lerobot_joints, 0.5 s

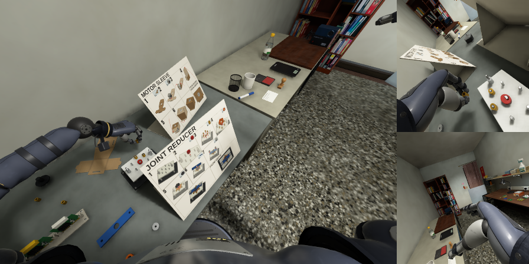R joints 47 86 -6 131 35 -93 119, 470 -467 585, 91 -5 -40, 8 -95 31, 96, tips 15 -12 123, 21 106 124, 4 106 125, -13 107 122, -28 104 102. L joints 39 63 -53 101 85 -44 -26, 522 260 108, 8 -7 -99, -64 76 -10, 5, tips 15 -36 125, 24 -56 126, 7 -57 125, -10 -41 58, -21 -40 52. Torso joints 671. Base. Camera 125 -5 654, 62 -4 -79, -6 -100 0
{"right_j1.pos": 46.9, "right_j2.pos": 86.5, "right_j3.pos": -6.1, "right_j4.pos": 131.4, "right_j5.pos": 35.1, "right_j6.pos": -93.2, "right_j7.pos": 119.3, "right_grip.pos": 100, "right_thumb_x.pos": 14.9, "right_thumb_y.pos": -12.0, "right_thumb_z.pos": 123.1, "right_index_x.pos": 21.1, "right_index_y.pos": 105.7, "right_index_z.pos": 124.2, "right_middle_x.pos": 3.9, "right_middle_y.pos": 106.3, "right_middle_z.pos": 125.3, "right_ring_x.pos": -12.6, "right_ring_y.pos": 106.7, "right_ring_z.pos": 121.6, "right_little_x.pos": -28.2, "right_little_y.pos": 104.4, "right_little_z.pos": 102.2, "left_j1.pos": 39.0, "left_j2.pos": 63.1, "left_j3.pos": -53.0, "left_j4.pos": 101.4, "left_j5.pos": 84.5, "left_j6.pos": -43.7, "left_j7.pos": -26.1, "left_grip.pos": 6, "left_thumb_x.pos": 15.4, "left_thumb_y.pos": -35.8, "left_thumb_z.pos": 124.5, "left_index_x.pos": 23.6, "left_index_y.pos": -55.9, "left_index_z.pos": 125.8, "left_middle_x.pos": 6.5, "left_middle_y.pos": -56.7, "left_middle_z.pos": 125.4, "left_ring_x.pos": -9.6, "left_ring_y.pos": -40.8, "left_ring_z.pos": 57.6, "left_little_x.pos": -21.2, "left_little_y.pos": -40.4, "left_little_z.pos": 52.2, "t1.pos": 671.4, "forward.pos": 0.0, "left.pos": 0.0, "turn_left.pos": 0.0}

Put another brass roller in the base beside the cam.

{"right_j1.pos": 47.3, "right_j2.pos": 86.1, "right_j3.pos": -6.2, "right_j4.pos": 131.3, "right_j5.pos": 35.0, "right_j6.pos": -93.5, "right_j7.pos": 119.0, "right_grip.pos": 100, "right_thumb_x.pos": 14.9, "right_thumb_y.pos": -12.0, "right_thumb_z.pos": 123.1, "right_index_x.pos": 21.1, "right_index_y.pos": 105.6, "right_index_z.pos": 124.3, "right_middle_x.pos": 3.9, "right_middle_y.pos": 106.3, "right_middle_z.pos": 125.3, "right_ring_x.pos": -12.6, "right_ring_y.pos": 106.7, "right_ring_z.pos": 121.6, "right_little_x.pos": -28.2, "right_little_y.pos": 104.3, "right_little_z.pos": 102.2, "left_j1.pos": 37.5, "left_j2.pos": 64.8, "left_j3.pos": -54.7, "left_j4.pos": 113.5, "left_j5.pos": 86.1, "left_j6.pos": -49.2, "left_j7.pos": -33.3, "left_grip.pos": 0, "left_thumb_x.pos": 16.4, "left_thumb_y.pos": -47.7, "left_thumb_z.pos": 120.6, "left_index_x.pos": 22.1, "left_index_y.pos": -49.9, "left_index_z.pos": 123.6, "left_middle_x.pos": 6.3, "left_middle_y.pos": -50.7, "left_middle_z.pos": 122.4, "left_ring_x.pos": -10.5, "left_ring_y.pos": -41.5, "left_ring_z.pos": 57.0, "left_little_x.pos": -21.1, "left_little_y.pos": -41.3, "left_little_z.pos": 51.4, "t1.pos": 671.3, "forward.pos": 0.0, "left.pos": 0.0, "turn_left.pos": 0.0}
